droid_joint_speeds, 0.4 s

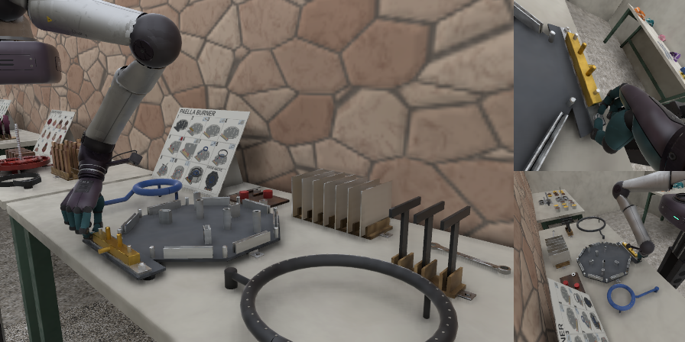R joints 37 108 27 116 61 -78 38, 182 -50 840, 0 0 -100, -48 -88 0, 1, tips 18 35 106, 19 57 108, 7 43 69, -10 40 61, -21 40 55. Torso joints 961. Base. Camera 157 -1024 1189, 41 89 -22, 91 -42 -2

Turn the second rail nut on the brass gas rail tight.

[0.93, 0.00, 0.29, -0.22, 0.73, 0.35, 0.57, 1.00, 0.003, 0.009, -0.006, 0.001, -0.006, -0.007, 0.000, 0.000, -0.010, 0.000, 0.001, -0.007, -0.002, 0.000, -0.006, -0.001, 0.000, 0.000, 0.000]
